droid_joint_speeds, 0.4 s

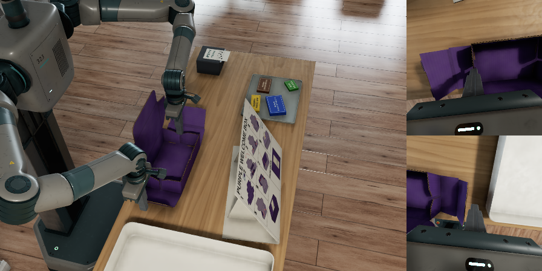R joints 94 53 -113 116 -97 71 64, 522 -296 102, -1 1 -100, -2 -100 -1, 0. L joints 82 28 -101 110 77 -79 -95, 528 87 77, 1 -1 -100, 1 -100 1, 0. Torso joints 835. Base. Camera 984 -1036 1345, -21 65 -73, 96 26 -4

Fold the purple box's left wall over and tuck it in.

[-0.07, -0.04, -0.05, -0.03, -0.04, -0.16, 0.02, 1.00, 0.01, 0.00, 0.00, 0.01, 0.01, -0.01, 0.01, 1.00, -0.005, 0.000, 0.000, 0.000]
